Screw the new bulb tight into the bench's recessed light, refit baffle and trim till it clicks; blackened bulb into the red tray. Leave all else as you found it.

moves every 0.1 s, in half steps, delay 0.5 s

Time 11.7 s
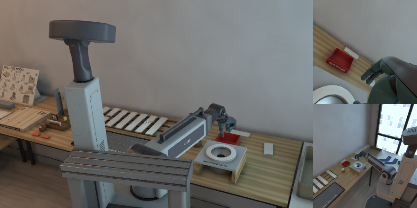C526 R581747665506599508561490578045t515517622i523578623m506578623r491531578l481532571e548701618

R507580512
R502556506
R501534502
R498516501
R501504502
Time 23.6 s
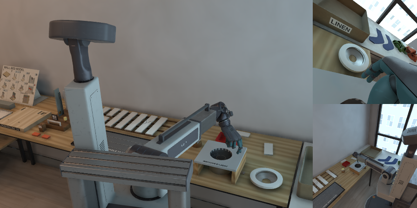C526 R587765653499600504554504416058t515511622i524584623m506584623r491531578l482532571e556713652

hold
hold
hold
R502502499
hold
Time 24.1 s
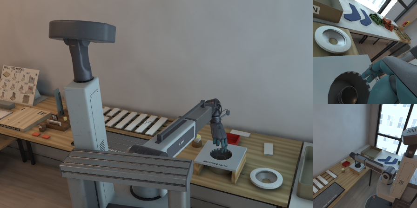C526 R574766658500600507520507402058t515511622i524584623m506584623r491531578l482532571e552713660

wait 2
R500514500500514500500
R502530499500528500500
R504550499500544500500
R504562499500552500500
R502564499500546500500
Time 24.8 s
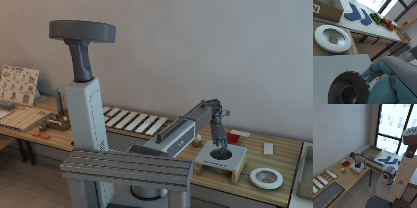C526 R574766658499600507521507402058t515511622i524584623m506584623r491531578l482532571e553713660

R502552499500534500500
R500538500501522502500
R500524500501512502500
R500512500500506500500
Rm500502500
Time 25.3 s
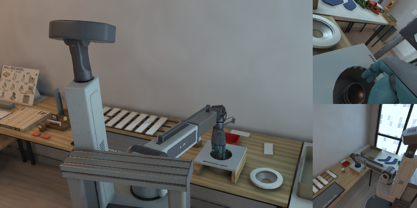C526 R574777658501600507488507401058t515511622i524584623m506584623r491531578l482532571e559721662

hold
hold
Rt500503500i500497500m500496500
Rt500504500i500496500m500495500
R499504498504498499500t500504500i500496500m500494500
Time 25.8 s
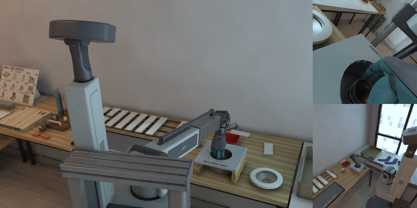C526 R574784658502600506473506404057t515511622i524584623m506582623r491531578l482532571e564729663

Rt500503500i500496500m500499500
Ri500496500
R500500500502498499500t500498500i500496500
Ri500495500
Ri500497500
Rt500511498i499494499m500493498r500499498l501500499
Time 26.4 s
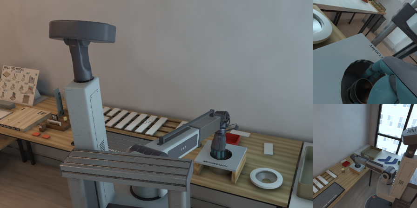C526 R574785658502600506473506404049t515515622i524580623m506578623r491531578l482532571e564729662

R500500500502496499500t501523495i499489498m500487496r500499496l501499497
Rt502530492i498484497m499483495l502499496
R500500500502496499500r500499496l502499496
R500500500503484501500t502529491i498484497m500483494r500499496l502500496
R501500502503464501500m500484495r500499496l501499496
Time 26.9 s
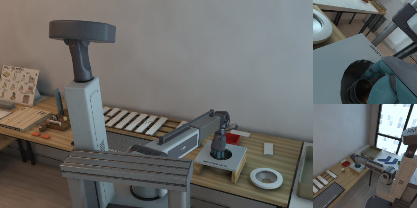C526 R574784658502600506473506404047t516514622i524576623m506577623r491531578l482532571e564729662

R503500501502432499500t500529491i499483497r500499496l501499496
R504500500502402499500t496528492i499482497r500499496l501499496
R503500501502388499500r500499496
R501500504502386499500t494528491r500499496l500501498
R501500504502386499500i498484497r500499496
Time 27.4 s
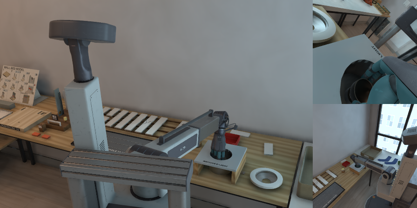C526 R574784658501600506482506402042t518518622i523575623m505575623r492530573l483531564e562729662

R499500503502386499500
R498500501503386501500m501483494r500500497l500501499
R498502501501386502500
R497500499503386501500
R497500499503388501500t500528491r500501498
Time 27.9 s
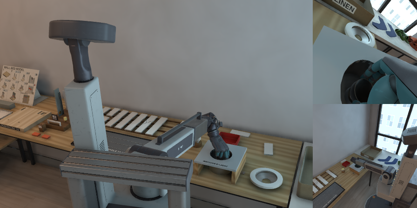C526 R575784658495600505565507424042t516518622i525574623m505575623r492528568l484530559e546728655

R497502499503390501500
R499502498501392504500
R499500498501394504500
R499500498501396504500
R499500498501394504500
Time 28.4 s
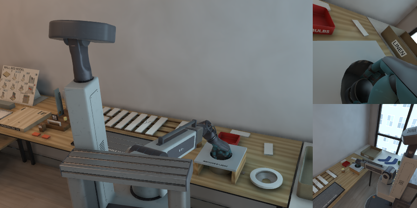C526 R574784659493600498598507518042t515518622i525574623m505576623r492528565l483531557e538728633

R501502497500390504500
R501500497499388503500
R502500499499388503500
R502500499500386504500
R502500499500386504500
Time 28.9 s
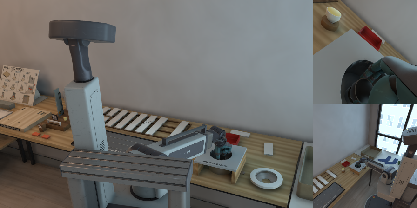C526 R573784658498600493540507591042t515518621i525574623m505576623r492529565l483531557e549727618

R502500499497386503500
R502500499496388501500
R503500501496388501500
R503500501498388501500t502528492i496483497r500500498
R503500501498386501500
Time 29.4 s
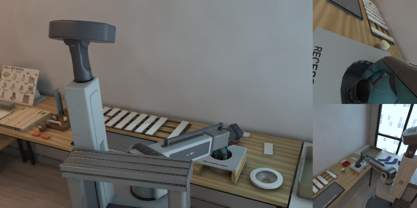C526 R573784658505600495443507582042t515518621i525574623m505576623r492529565l483531557e570728622

R503500501498388501500
R503500501496420501500
R501500502497464499500
hold
hold
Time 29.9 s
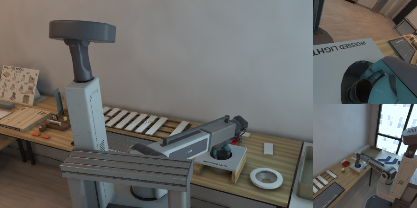C526 R574784657507600502400508494042t515518622i525574623m505576623r492529564l483531557e581728642

Rt501519495i498489498m501489497
Rt500505500i500498500m500497500r500500499
Rt500499500i500501500m500501500r500500501
Rr499500500
Rt500500499i499501500m500501500r500500499
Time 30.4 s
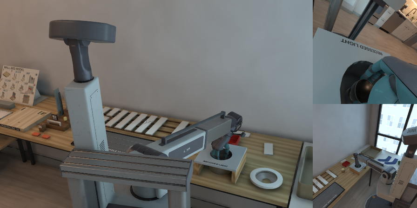C526 R574784657506600504414507450042t515518622i524574623m505576623r492529564l483531557e577728654

R499500503500508500500t500499500r500500499
R499502503500548500500t500496500i500503500m500504500
R499502503500590500500t499493500i500507500m500508499r500500503l500499504
R498500501500610500500t499496500i500508500m500509499r499501507l500500504
R497500503500616500500t500499500i500504500m500508499r499501505l500501509
R495500504499618498500m500506500r499500503l500501505
R496500506499618498500t500502500i500499500r500501503l500500506
R498500505501618497500r500501503l500500505
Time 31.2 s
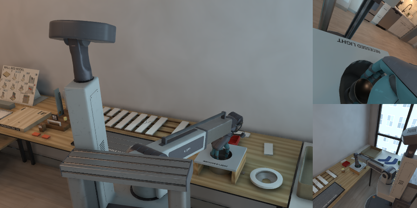C526 R574784657507600503408507462049t516514622i524578623m506578623r492529565l483531557e579728652

R498502505501618497500r500501503
R500502504499616498500r500501503
R500502506499616498500l500501502
R502502506499618496500l500501502
R501502504499616496500m499502500r500500501l500501502
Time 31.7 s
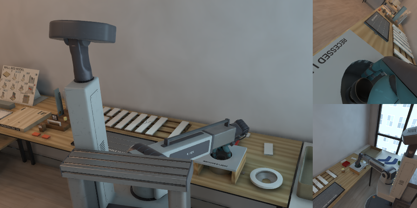C526 R574784657505600495420507560059t515511622i524584623m507585623r492529573l482531565e578728630

R504502505499612498500m498502499
R504502505499608498500
R504502505497606499500m498502500
R503502503496610500500
R507502502496614500500
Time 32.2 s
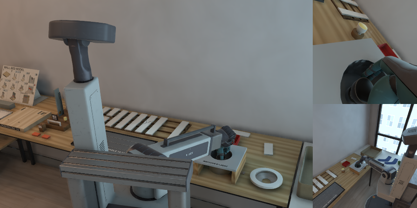C526 R573784658498600493514507599057t515512622i524583623m508585623r492531577l482532569e557727616

R507502502497614499500
R508502499497616499500m498502500
R506502498496618500500
R506502498496618501500
R505502496499618503500
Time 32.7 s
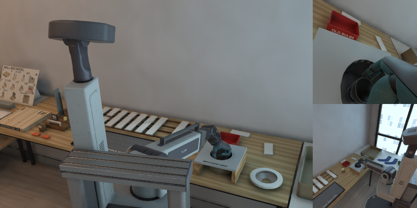C526 R573784658493600498591508542057t515512622i524583623m506586623r492531578l482532570e540727625

R503502497499618503500
R502502495499618503500m499503500
R500502496499616503500
R500502494499616503500
R499502496501584502500m499504499
